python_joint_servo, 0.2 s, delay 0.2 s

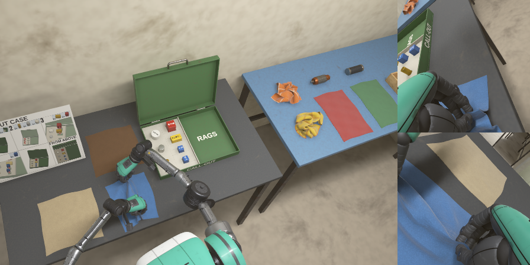R joints 81 14 -60 38 -84 82 105, 629 -79 44, 0 0 -100, -4 100 0, 0, tips 16 48 120, 21 61 124, 4 62 124, -12 59 122, -27 61 109. L joints 76 31 -75 101 87 -61 -24, 445 -47 46, 0 -1 -100, -4 100 -1, 0, tips 16 -45 121, 21 -58 125, 4 -55 124, -12 -53 122, -28 -55 109. Torso joints 237. Base. Camera -84 180 1637, 40 -37 -83, -53 -84 12
right.servo_j([1.421, 0.245, -1.049, 0.667, -1.469, 1.435, 1.841])
right.gripper.move(0.000)
right.move_thumb(0.016, 0.048, 0.120)
right.move_index(0.021, 0.061, 0.124)
right.move_middle(0.004, 0.062, 0.124)
right.move_ring(-0.012, 0.059, 0.122)
right.move_little(-0.027, 0.061, 0.109)
left.servo_j([1.326, 0.542, -1.317, 1.754, 1.518, -1.071, -0.424])
left.gripper.move(0.000)
left.move_thumb(0.016, -0.045, 0.121)
left.move_index(0.021, -0.058, 0.125)
left.move_middle(0.004, -0.055, 0.124)
left.move_ring(-0.012, -0.053, 0.122)
left.move_little(-0.028, -0.055, 0.109)
torso.move(0.237)
base.move(0.000, 0.000, 0.000)

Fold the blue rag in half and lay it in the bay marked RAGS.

right.servo_j([1.479, 0.259, -1.041, 0.700, -1.457, 1.488, 1.897])
right.move_thumb(0.017, 0.053, 0.118)
right.move_index(0.020, 0.057, 0.123)
right.move_middle(0.004, 0.059, 0.123)
left.servo_j([1.383, 0.537, -1.269, 1.769, 1.563, -1.140, -0.388])
left.move_thumb(0.017, -0.052, 0.119)
left.move_index(0.020, -0.048, 0.122)
left.move_middle(0.004, -0.054, 0.124)
left.move_ring(-0.012, -0.052, 0.122)
left.move_little(-0.027, -0.054, 0.109)
